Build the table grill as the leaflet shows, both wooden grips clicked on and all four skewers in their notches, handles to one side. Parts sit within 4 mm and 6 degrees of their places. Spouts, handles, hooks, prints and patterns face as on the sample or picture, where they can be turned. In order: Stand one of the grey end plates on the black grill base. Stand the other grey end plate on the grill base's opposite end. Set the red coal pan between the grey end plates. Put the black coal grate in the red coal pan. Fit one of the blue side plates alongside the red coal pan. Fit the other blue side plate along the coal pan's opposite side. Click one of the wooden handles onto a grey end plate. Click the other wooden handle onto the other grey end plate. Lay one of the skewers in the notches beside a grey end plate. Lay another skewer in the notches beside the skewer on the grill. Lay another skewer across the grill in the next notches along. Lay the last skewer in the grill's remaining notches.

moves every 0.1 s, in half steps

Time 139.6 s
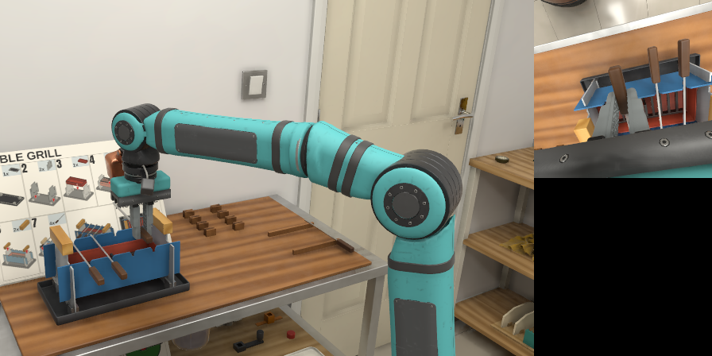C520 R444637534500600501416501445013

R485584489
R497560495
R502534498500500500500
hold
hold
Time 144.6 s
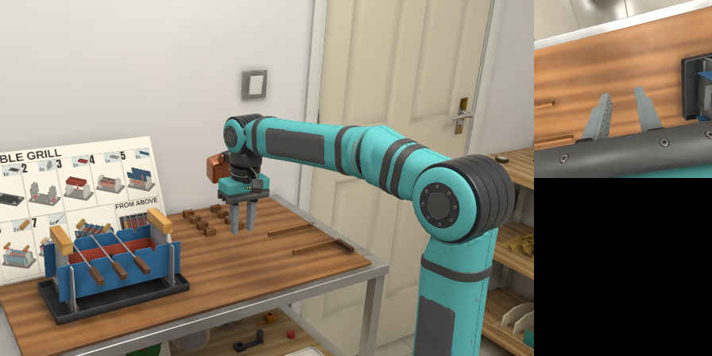C520 R499646571499600500416499445031

R626520584
R625520582
R626520584
R626520584
R626520584
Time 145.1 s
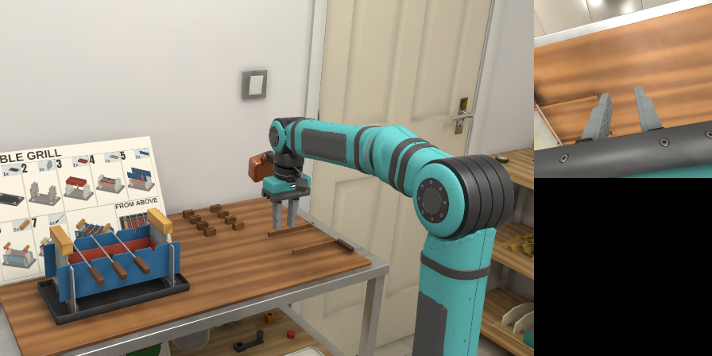C520 R524650588499600500416499445031

R625520582502502498500
R623520583
R624522585
R624522585
R621524583500500500500
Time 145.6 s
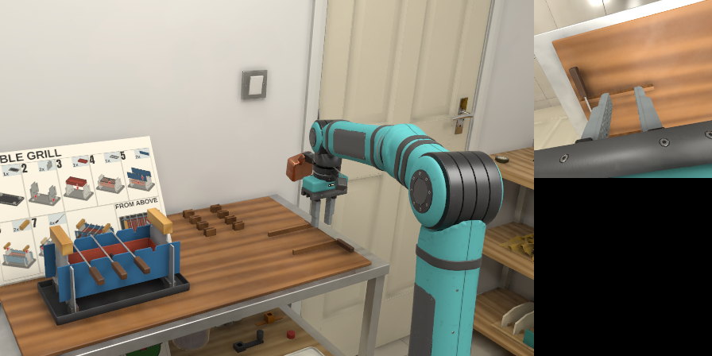C520 R549655605500600500416500446031

R609542574
R592562561
R562572542
R535566523
R514544507
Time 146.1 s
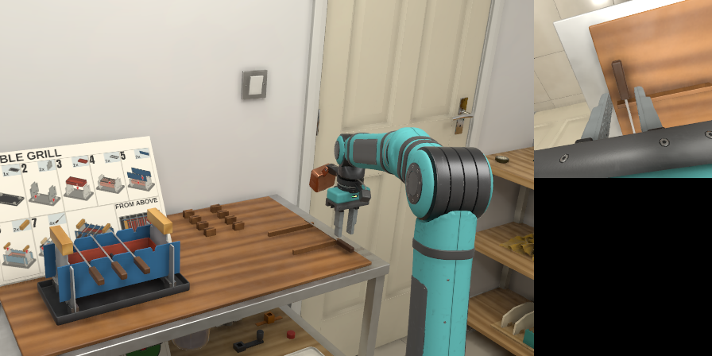C520 R564667615499600499416499446031

hold
hold
hold
R500498498
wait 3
R497496496
hold
hold
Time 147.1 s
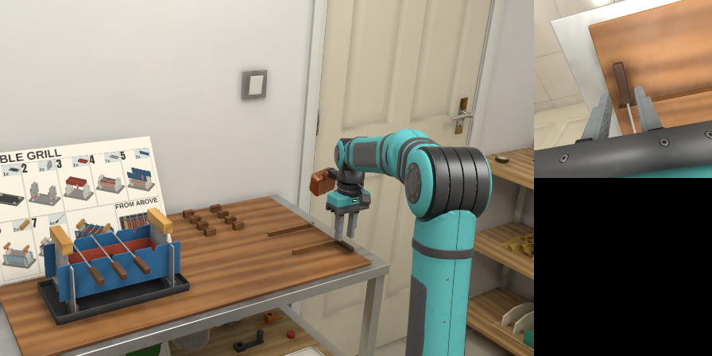C520 R564669615500600500416500446031

R497498496
hold
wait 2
R498510498
R498524498
R498536498
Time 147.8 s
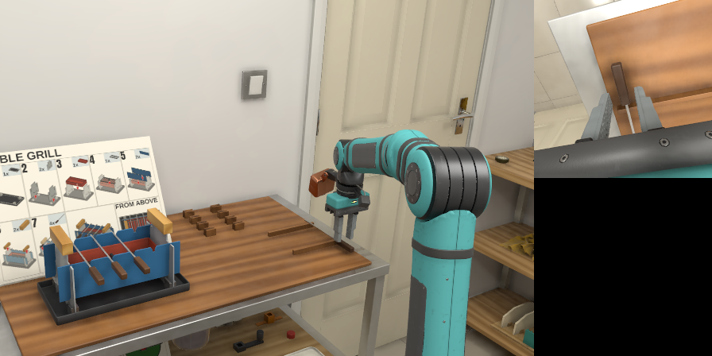C520 R563670615500600500416500446031

R498534498
R498524498
hold
hold
hold
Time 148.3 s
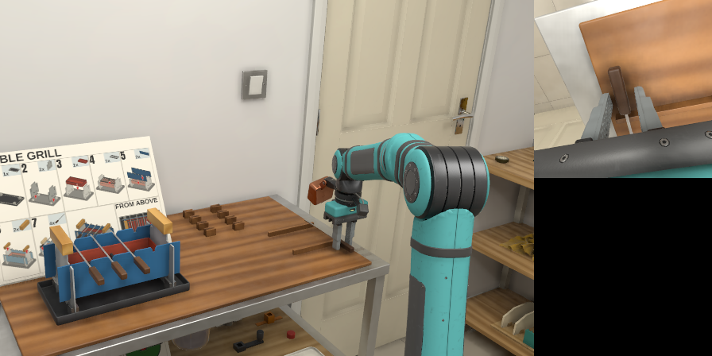C520 R563675615500600500416500446031

hold
R500496498502502500469
hold
hold
R499498496500500500500
R499486496
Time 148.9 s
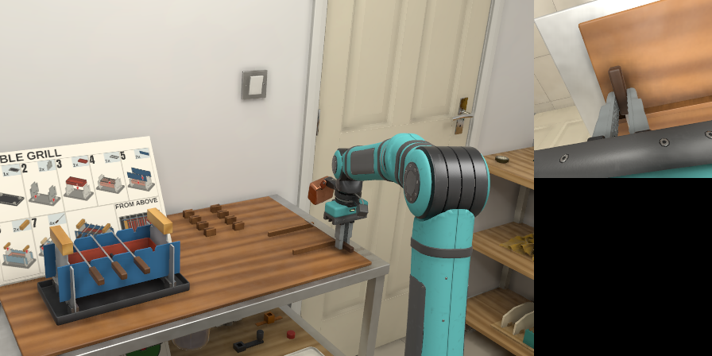C520 R563675615500600500415500447013

R499466496
R495440495
R487416488
R470410475
R451420461
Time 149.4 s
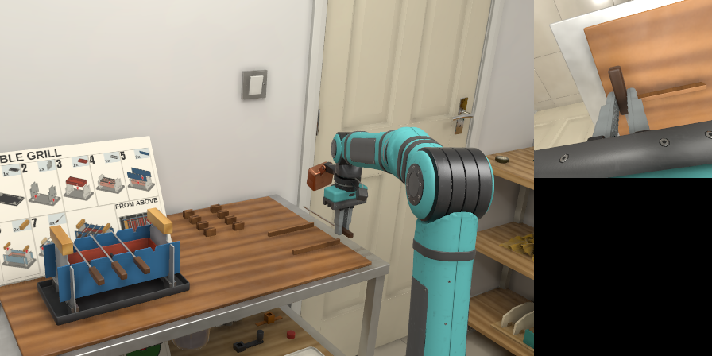C520 R560662613500600500415500447013

R429436445
R411446435
R397450425
R390454421
R387458419
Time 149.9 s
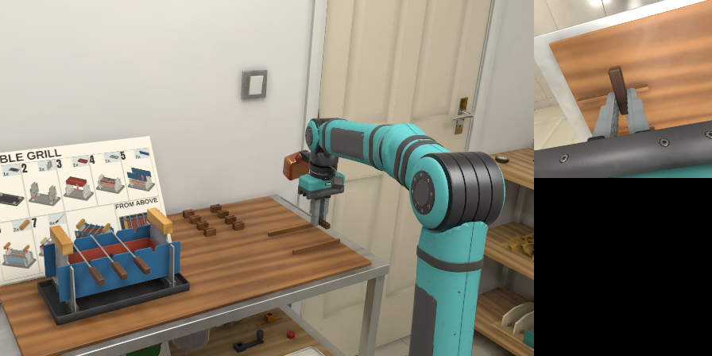C520 R542652600500600500415501447013

R387462417
R385464419
R385464419
R385466419
R385466419
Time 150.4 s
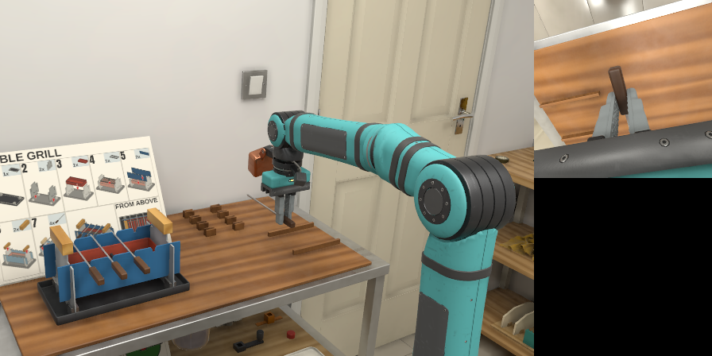C520 R518645584500600500415501447013

R385466417
R385468419
R385468419498498500500
R385468419
R385468419
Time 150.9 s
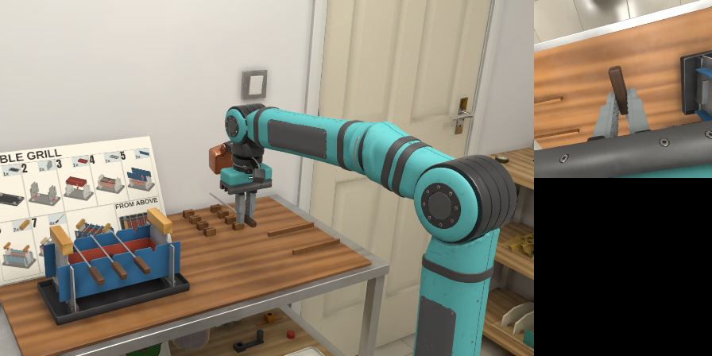C520 R495639568501600500416501446013

R385468419
R385468419500500502500
R385466419
R385466419
R386466421
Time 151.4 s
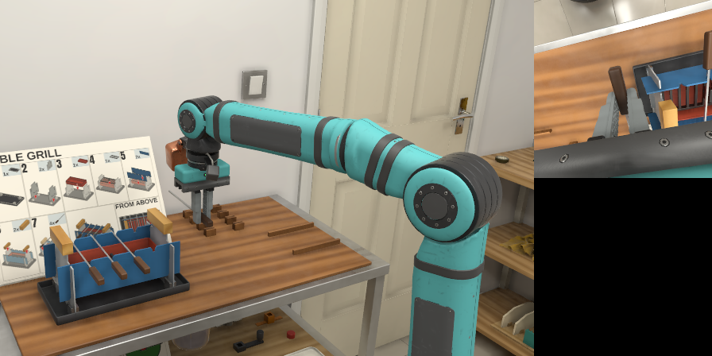C520 R472633552501600501416501446013

R391478425
R400498431
R419528443
R445566462
R471584477
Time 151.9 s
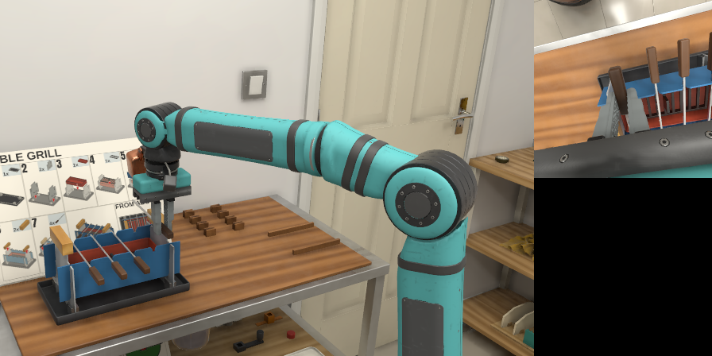C520 R454637540501600500416501446013

R490580490
R499556496
R502530500
R502512500
hold
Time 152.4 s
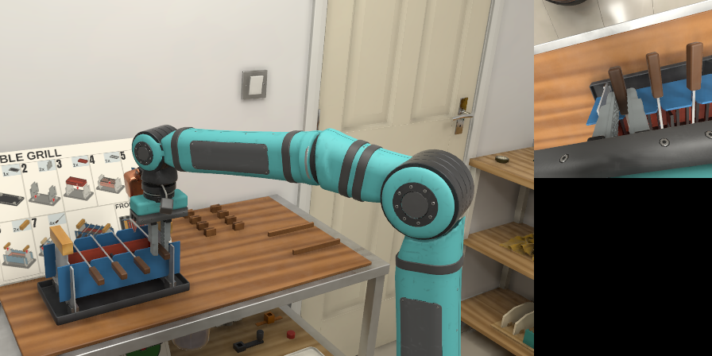C520 R453647540500600500416500446013

hold
hold
hold
hold
R506496501
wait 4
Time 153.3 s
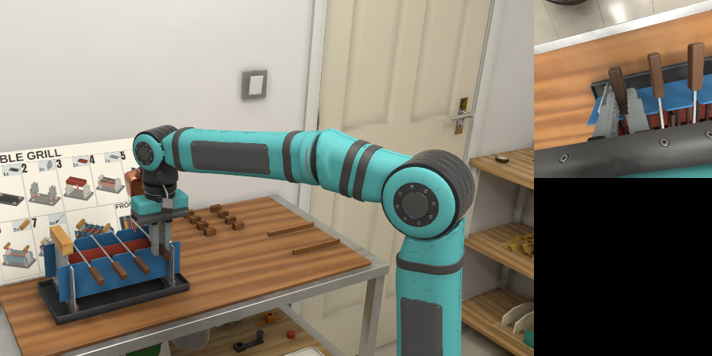C520 R454647540500600500416500446013

R504508499500498500500
R504520501
R504528501
R504528499
R504520499
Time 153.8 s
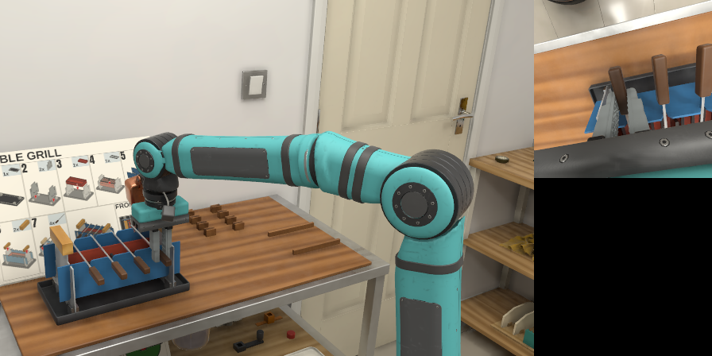C520 R454651540500600500416500445013

hold
hold
hold
hold
R502498500500500500515
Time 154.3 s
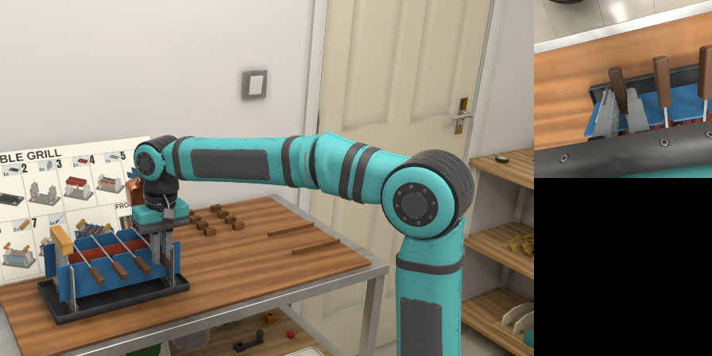C520 R454652540500600500416500445013

hold
hold
hold
R502488500
R502470500
R505444495
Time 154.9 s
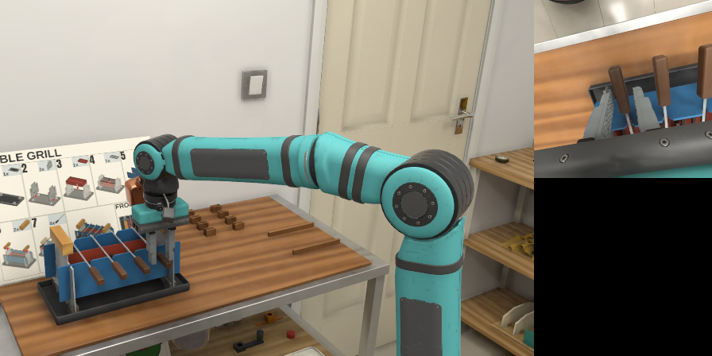C520 R454651540500600500416500445028

R508414490
R518394478
R528388459
R537392443500500500540
R544402434500500500540
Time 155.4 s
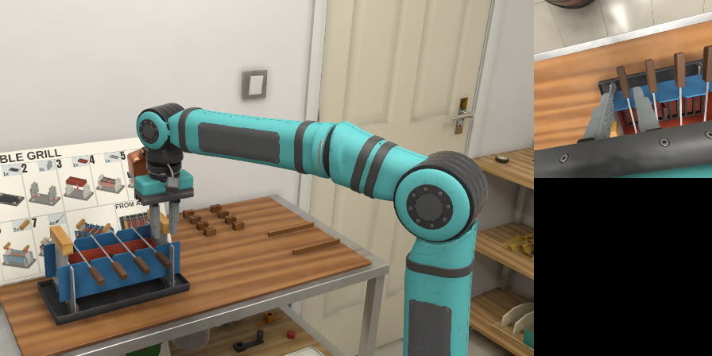C520 R457632535500600500416500445029

R542418438500500500540
R535436450500500500540
R524456467500500500540
R514476481498498500520
hold
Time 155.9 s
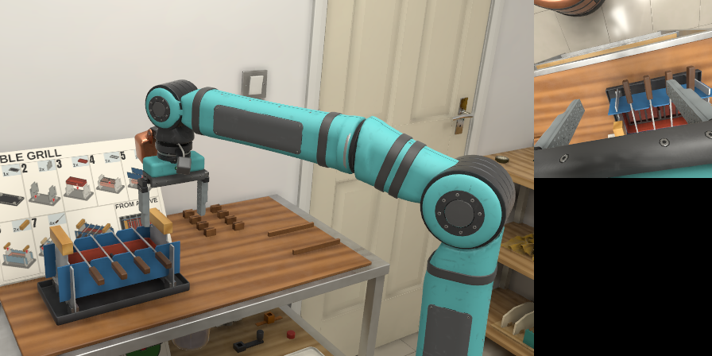C520 R463620525500600501416500445110

hold
R504498499500500500500
R502498500
hold
hold
